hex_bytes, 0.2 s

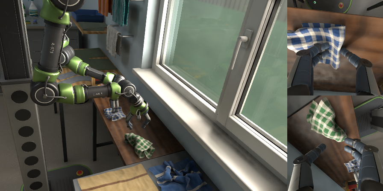R 38 701 946, -1 100 9, -100 0 -9, 47, tips 0 -33 145, 12 32 146, -12 31 147. L -118 805 1245, 1 100 -1, -42 2 91, 27, tips 0 22 145, 12 -23 146, -12 -22 146. Base. Camera 822, 5 48 88, 99 -10 0

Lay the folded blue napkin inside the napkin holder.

800800800800800800A098008008008008008008008008007FD7D9801800800800D8E8007DA80080081F804800828804800800800
